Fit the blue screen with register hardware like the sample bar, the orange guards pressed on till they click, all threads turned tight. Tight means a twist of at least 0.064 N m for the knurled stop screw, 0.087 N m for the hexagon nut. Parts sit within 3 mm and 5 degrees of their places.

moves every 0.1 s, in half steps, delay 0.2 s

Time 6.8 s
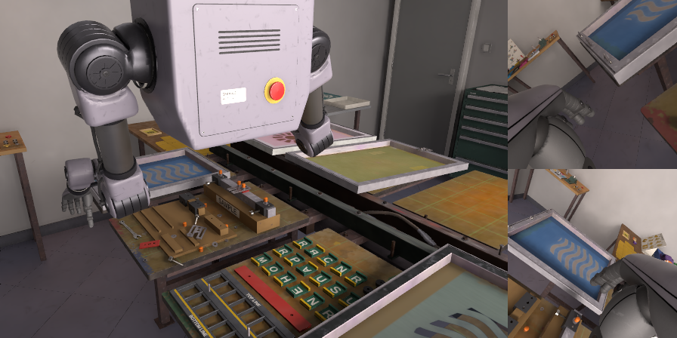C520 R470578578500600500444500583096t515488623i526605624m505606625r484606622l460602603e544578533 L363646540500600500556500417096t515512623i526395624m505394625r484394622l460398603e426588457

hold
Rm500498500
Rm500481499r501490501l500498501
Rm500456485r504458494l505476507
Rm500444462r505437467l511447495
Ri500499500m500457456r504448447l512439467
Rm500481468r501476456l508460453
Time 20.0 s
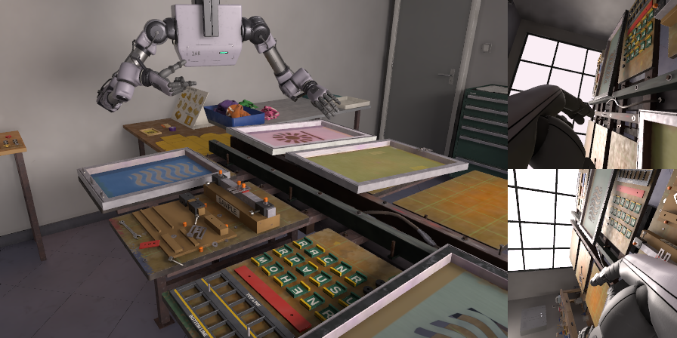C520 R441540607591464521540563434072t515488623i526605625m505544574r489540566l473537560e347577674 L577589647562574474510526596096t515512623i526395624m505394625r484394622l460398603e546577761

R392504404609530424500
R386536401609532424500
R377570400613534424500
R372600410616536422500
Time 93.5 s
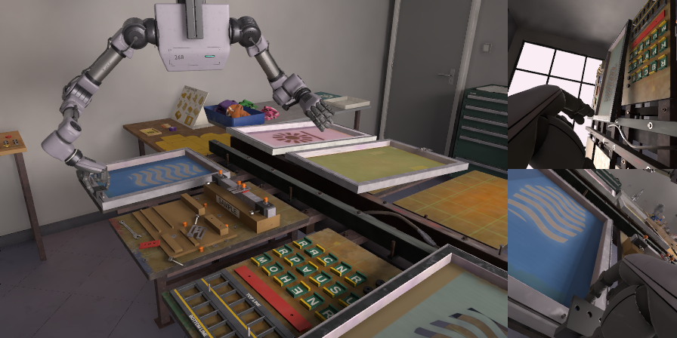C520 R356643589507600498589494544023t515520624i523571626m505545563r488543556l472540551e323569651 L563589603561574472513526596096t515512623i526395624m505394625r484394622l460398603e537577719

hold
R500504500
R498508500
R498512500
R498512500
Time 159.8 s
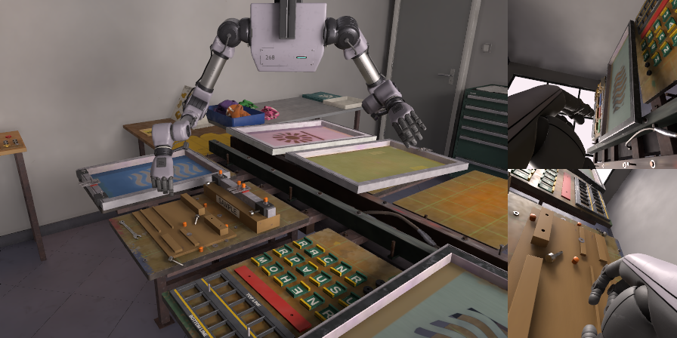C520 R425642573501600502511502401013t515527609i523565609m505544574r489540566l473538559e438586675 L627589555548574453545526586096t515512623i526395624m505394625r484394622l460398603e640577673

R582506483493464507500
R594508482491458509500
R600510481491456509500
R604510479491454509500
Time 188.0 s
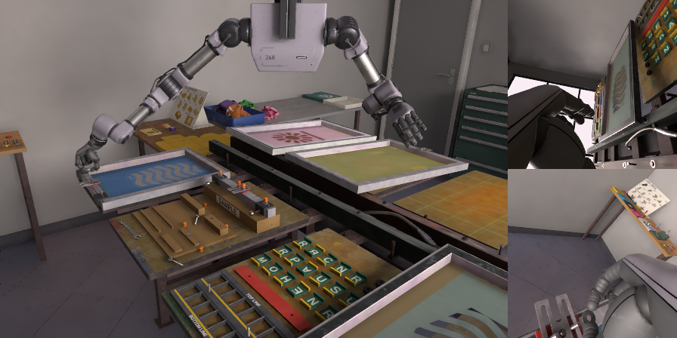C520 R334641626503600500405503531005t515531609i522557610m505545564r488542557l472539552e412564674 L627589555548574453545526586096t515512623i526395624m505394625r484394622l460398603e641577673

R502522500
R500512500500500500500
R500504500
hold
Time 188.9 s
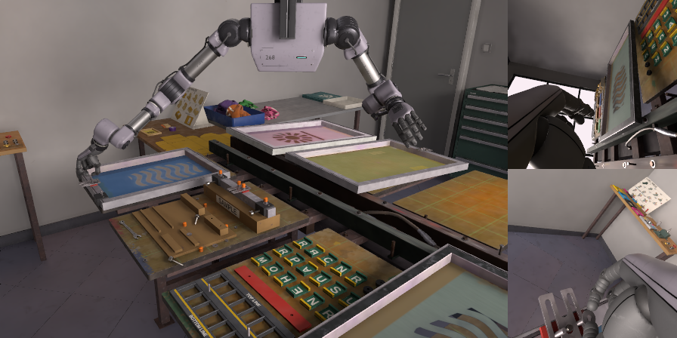C520 R334646626503600500405503531005t515531609i522557610m505545564r488542557l472539552e414568670 L627589555548574453545526586096t515512623i526395624m505394625r484394622l460398603e641577673

R500508500
R500510500
R500516500
R500520500
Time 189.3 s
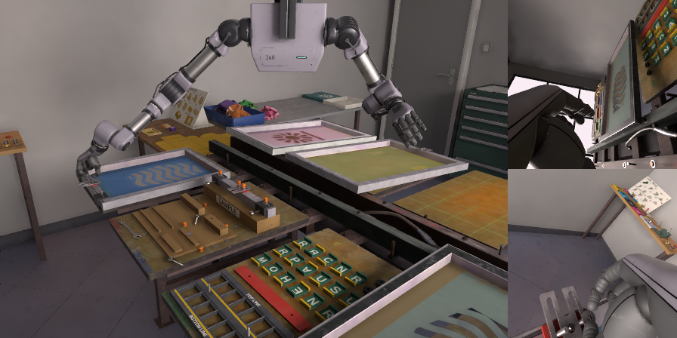C520 R334647626503600500405503531005t515531609i522557610m505545564r488542557l472539552e415569669 L627589555548574453545526586096t515512623i526395624m505394625r484394622l460398603e641577673

R500516498
R500506500
R500500500
Rt503505497
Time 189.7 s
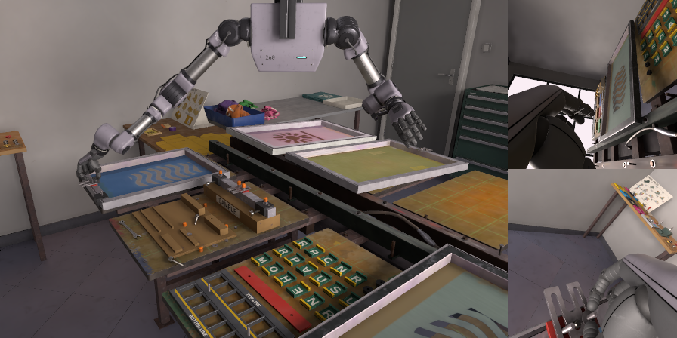C520 R334651626503600500405503531005t515531609i522557610m505545564r488542557l472539552e417570665 L627589555548574453545526586096t515512623i526395624m505394625r484394622l460398603e641577673

Rt502504498i500497498
Rt501501499i500499499
Rt499500500i500501500
Rt499499500
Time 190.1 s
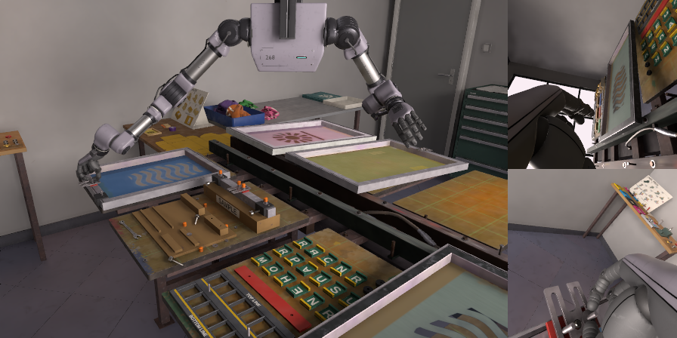C520 R334651626503600500405503531005t516531609i522558610m505545564r488542557l472539552e417570665 L627589555548574453545526586096t515512623i526395624m505394625r484394622l460398603e641577673

Ri500501500
Rt500497500i501504500m500499503r500499503l500499502
Rt500495500i501507500m500499505r500499505l500499504
Rt500497500m500500506r500498506l500498505
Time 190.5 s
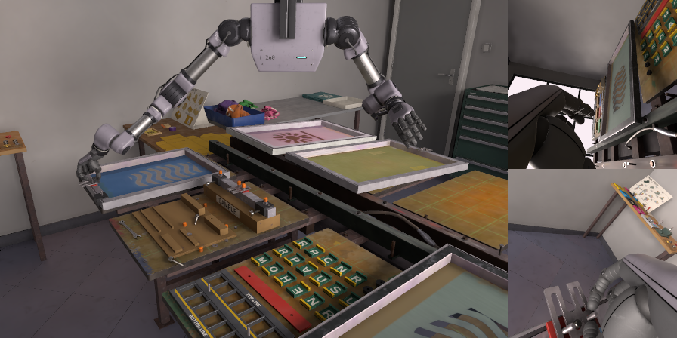C520 R334651626503600500405503531006t515530608i522558610m505545564r488542557l472539552e417570665 L627589555548574453545526586096t515512623i526395624m505394625r484394622l460398603e641577673

Rm500500506r500499505l500499505
Rm500500505r500499504
Rl500500502
Rl500500501
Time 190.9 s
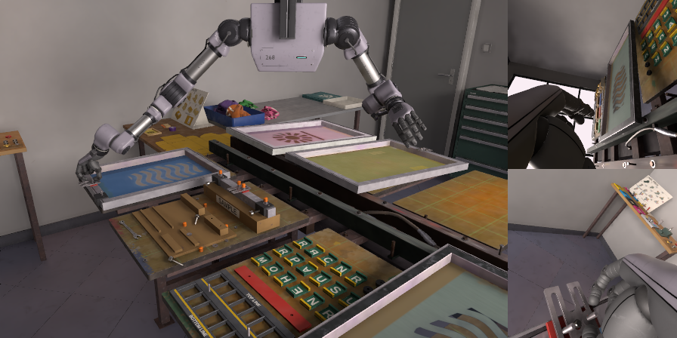C520 R334651626503600500405503531013t515527608i523565610m505544571r489540563l473537557e417570665 L627589555548574453545526586096t515512623i526395624m505394625r484394622l460398603e641577673

R500496500l500500501
R500478500
R500456500
R504430496500498500500
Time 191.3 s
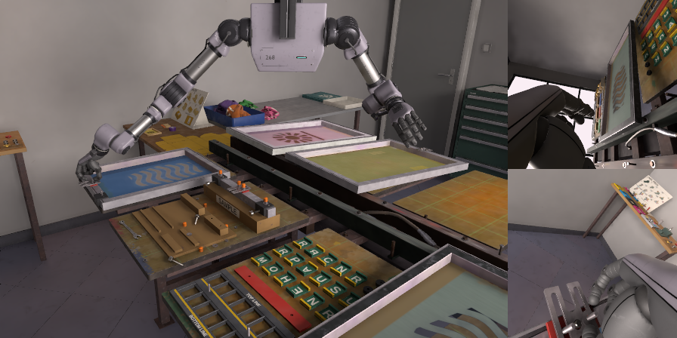C520 R334650626503600500405503531013t515527608i523565610m505544574r489540566l473537559e417570666 L627589555548574453545526586096t515512623i526395624m505394625r484394622l460398603e641577673

R518420484500494500500
R544438462500476500500
R570470440500458498500
R585492429500448498500
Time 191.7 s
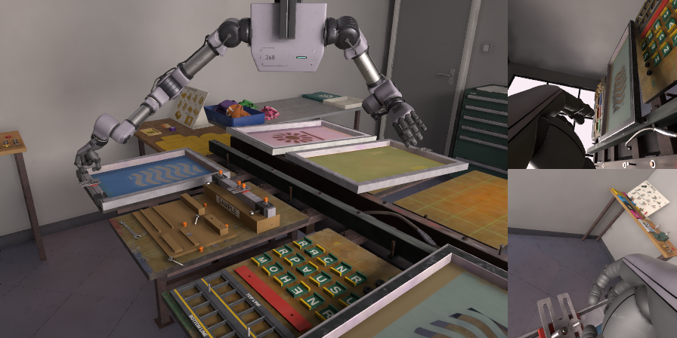C520 R335638624502600500404502529013t515527608i523565610m505544574r489540566l473537559e410562676 L627589555548574453545526586096t515512623i526395624m505394625r484394622l460398603e641577673

R585496425498448500500
R585498421498448500500
R587502422498448500500
R587502422498448500500
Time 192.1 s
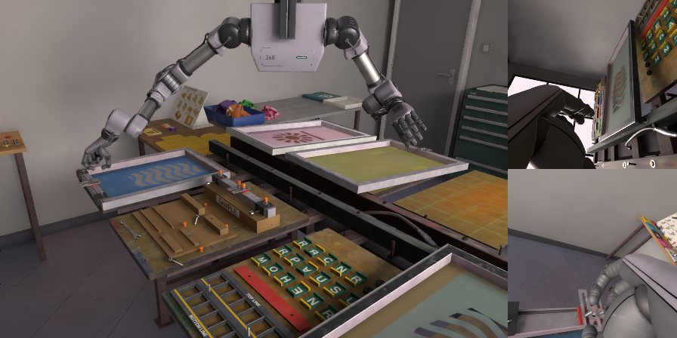C520 R351634611502600500400502498013t515527608i523565610m505544574r489540566l473537559e410561683 L627589555548574453545526586096t515512623i526395624m505394625r484394622l460398603e640577673

R587500424498450500500
R585500425498450498500
R583500425498450498500
R585500425500450500500
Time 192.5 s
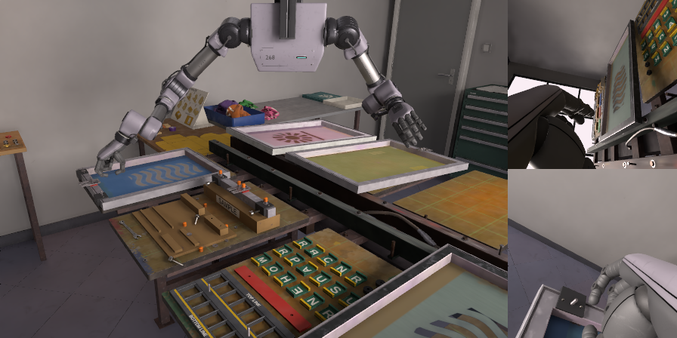C520 R369634595501600501408501462013t515527608i523565610m505544574r489540566l473537559e417569681 L627589555548574453545526586096t515512623i526395624m505394625r484394622l460398603e640577673

R585500425500450500500
R585500423498450500500
R585500423498450500500
R585500425498450500500
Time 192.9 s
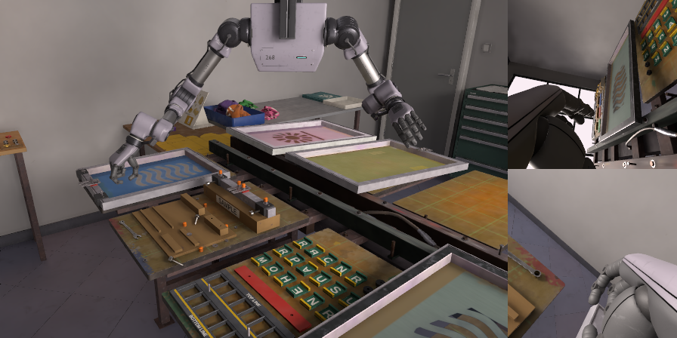C520 R386634580501600501427502432013t515527608i523565610m505544574r489540566l473537559e426578675 L627589555548574453545526586096t515512623i526395624m505394625r484394622l460398603e640577673

R585500425500448500500
R585500425500448500500
R587500424498448500500
R585500425498450500500
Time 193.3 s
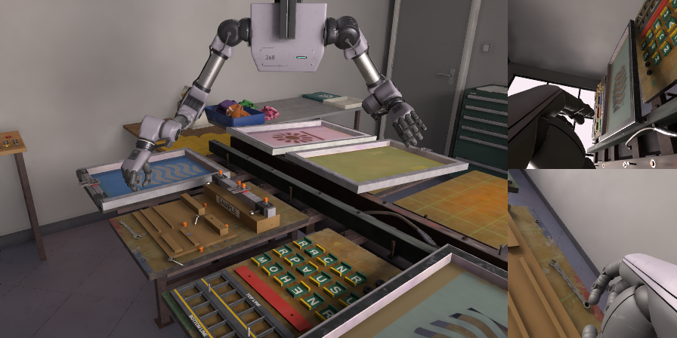C520 R403634564501600501455501411013t515527608i523565610m505544574r489540566l473537559e436585664 L627589555548574453545526586096t515512623i526395624m505394625r484394622l460398603e640577673

R585500425500450500500
R583498423500450500500
R585498423498450500500
R585498425498450500500
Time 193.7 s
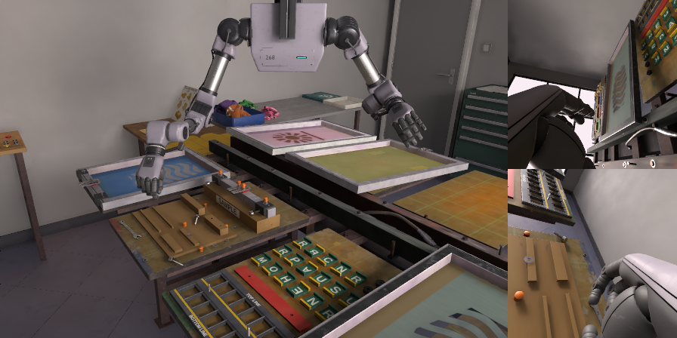C520 R421634549501600501490501401013t515527608i523565610m505544574r489540566l473537559e447588650 L627589555548574453545526586096t515512623i526395624m505394625r484394622l460398603e640577673

R585502427500450500500
R576510433500454500500
R563522444498462500500
R537534467498478500500
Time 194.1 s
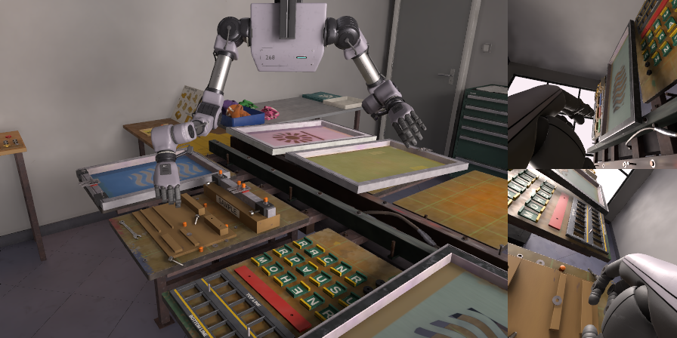C520 R439634533500600500525500403013t515527608i523565610m505544574r489540566l473537559e456585632 L627589555548574453545526586096t515512623i526395624m505394625r484394622l460398603e640577673

R515538487
R500528500
R498512502500500500500
hold
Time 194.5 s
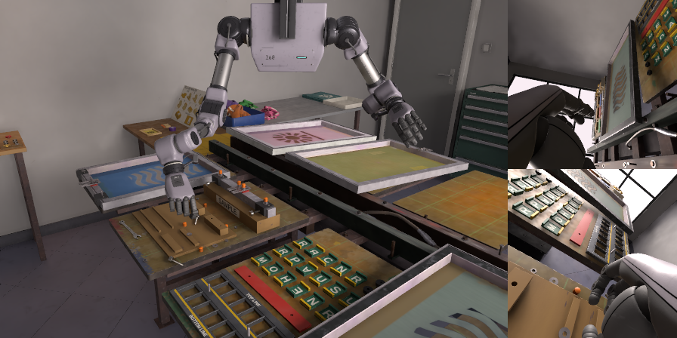C520 R448640525500600500542500409013t515527608i523565610m505544574r489540566l473537559e461581621 L627589555548574453545526586096t515512623i526395624m505394625r484394622l460398603e640577673

hold
hold
hold
hold
R498500502
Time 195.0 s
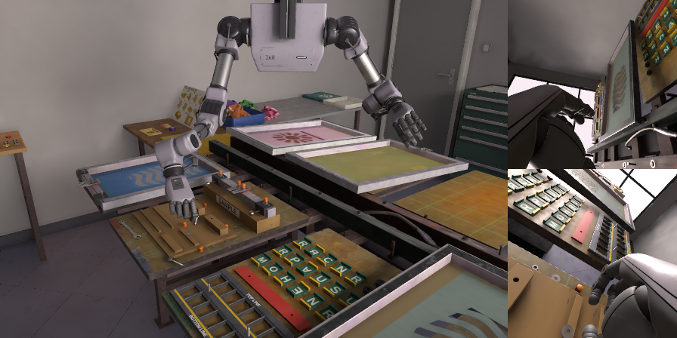C520 R447641525500600500542500409013t515527608i523565610m505544574r489540566l473537559e461580621 L627589555548574453545526586096t515512623i526395624m505394625r484394622l460398603e641577673

hold
hold
hold
R502516500
R500534500
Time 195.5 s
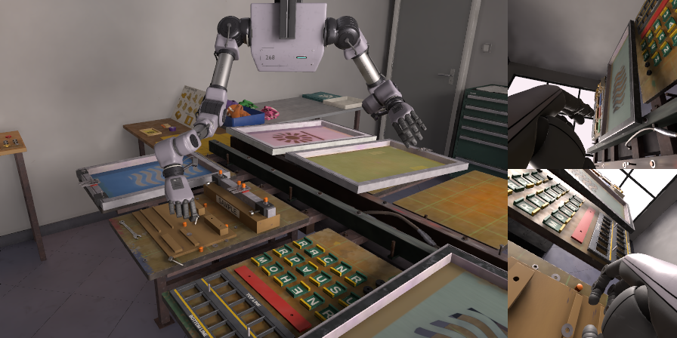C520 R447641525500600500542500409013t515527608i523565610m505544574r489540566l473537559e461581621 L627589555548574453545526586096t515512623i526395624m505394625r484394622l460398603e641577673

R502546500
R500546498500500502500
R500544498
R500538500
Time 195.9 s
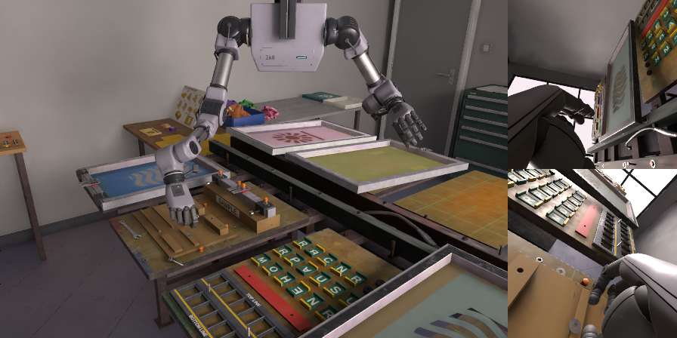C520 R447648525500600500542500409013t515527608i523565610m505544574r489540566l473537559e461580620 L627589555548574453545526586096t515512623i526395624m505394625r484394622l460398603e641577673

R500530500
R500522500
R500512500
hold
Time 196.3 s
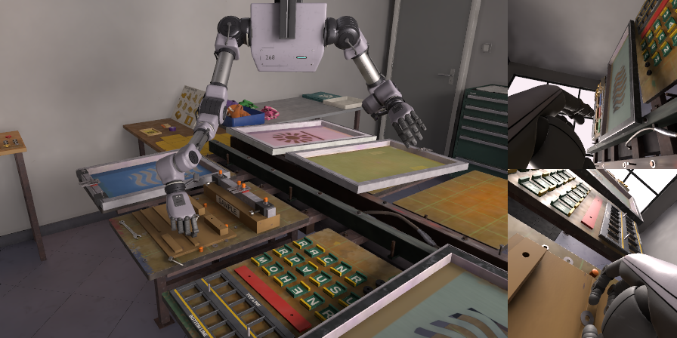C520 R447656525500600500542500409013t515527608i523565610m505544574r489540566l473537559e462577616 L627589555548574453545526586096t515512623i526395624m505394625r484394622l460398603e641577673

hold
Rt500502500i500499500
Rt500505500i499495500
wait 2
Ri499496500
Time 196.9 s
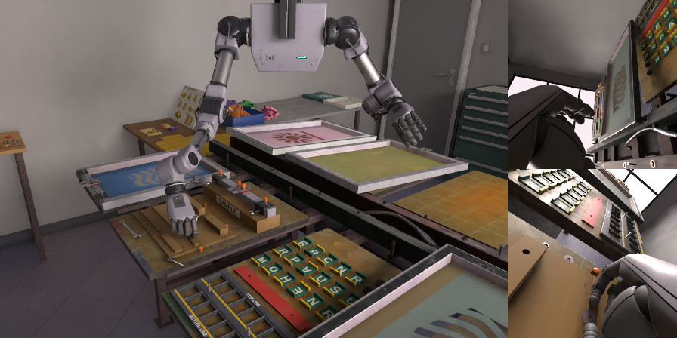C520 R447656525500600500542500409009t515530608i522563609m505544574r489540566l473537559e462576615 L627589555548574453545526586096t515512623i526395624m505394625r484394622l460398603e641577673

Rt500502500i499496500
Ri500496500
Rt500498500i500500501
Rt501501499i500498499m500500499l500500499
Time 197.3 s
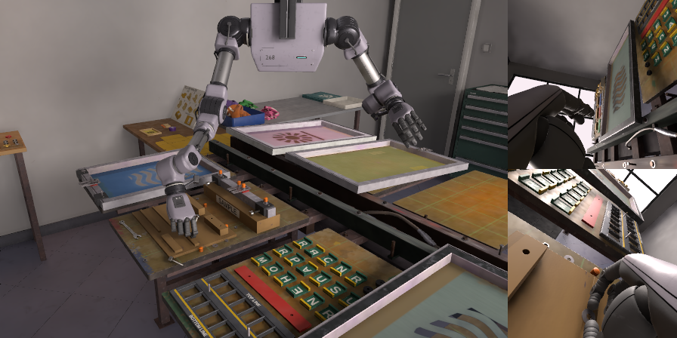C520 R447656525500600500542500409004t515532608i522558609m505544574r489540566l473537559e462576615 L627589555548574453545526586096t515512623i526395624m505394625r484394622l460398603e641577673

Rt501503499i500497498m500500497r500500497l500500497
R500500502t501505499i500496498
R500494502m500500497r500500497
R500488502t500504499m500500497r500500497l500500498
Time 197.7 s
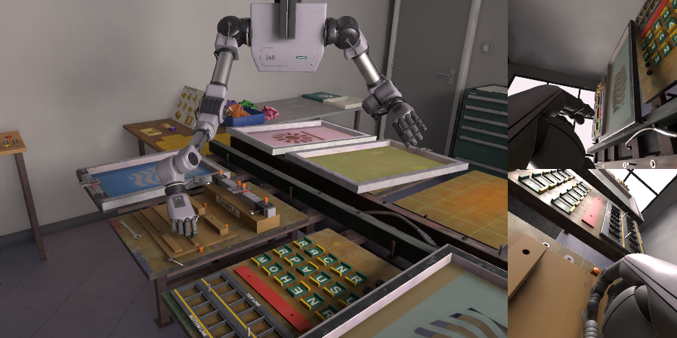C520 R447656525500600500542500409004t516532608i522558609m505544572r489540564l473538558e462576615 L627589555548574453545526586096t515512623i526395624m505394625r484394622l460398603e641577673

R500480500m500500497l500500498
R500476498m500500497r500500497l500500498
R500472500
R500470500m500500497r500501498l500501498
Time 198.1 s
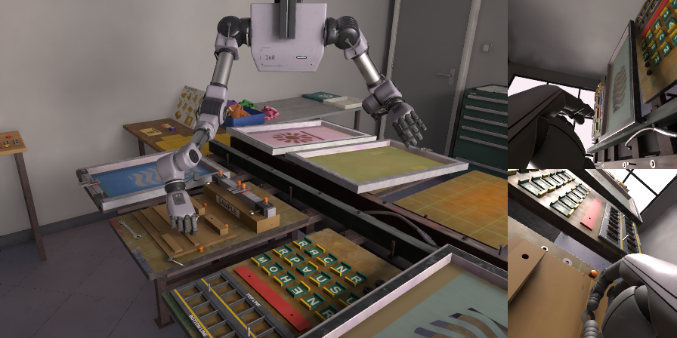C520 R447653525500600500542500409004t515532608i522558609m505544568r489540561l473537555e462578617 L627589555548574453545526586096t515512623i526395624m505394625r484394622l460398603e641577673

R500480500
hold
R500500500t501504498m500500499r500501499l500501499
hold
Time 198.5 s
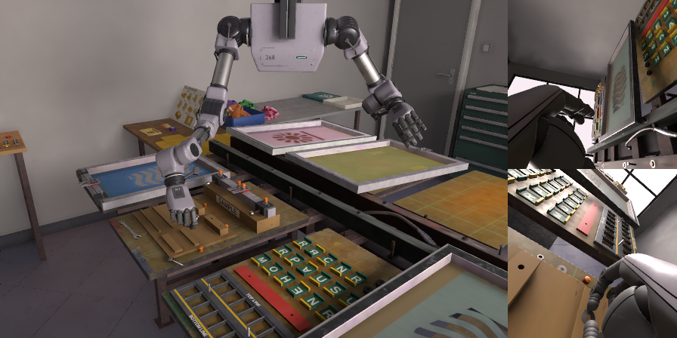C520 R447649525500600500542500409004t515532608i522558609m505544565r488541558l473538553e462579619 L627589555548574453545526586096t515512623i526395624m505394625r484394622l460398603e641577673

R496498502500502500500
R483498514500510500500
R465496529500520500500
R443496549500532500500
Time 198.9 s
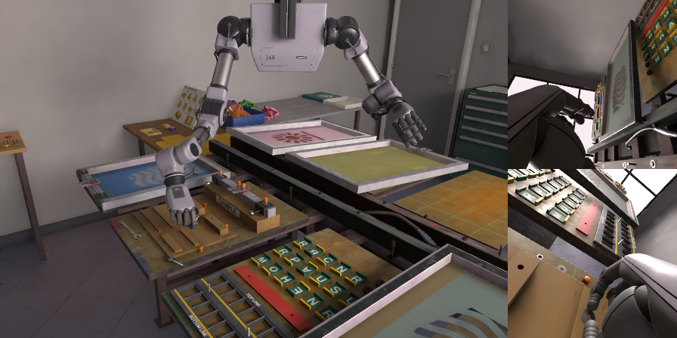C520 R447648526500600500541500409004t516532608i522558609m505544565r488542558l472539552e462579619 L627589555548574453545526586096t515512623i526395624m505394625r484394622l460398603e641577673

R430494560500542498500
R419492571502548498500
R417492573502548500500
R413492574502550500500
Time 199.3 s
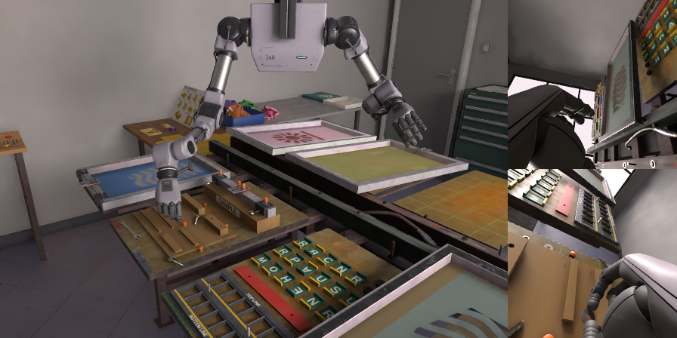C520 R435647536500600500518500402004t516532608i522558609m505544565r488542558l472539552e457585632 L627589555548574453545526586096t515512623i526395624m505394625r484394622l460398603e641577673

R415492573500550500500
R413490572500552500500
R413492574502552500500
R415492575502552498500
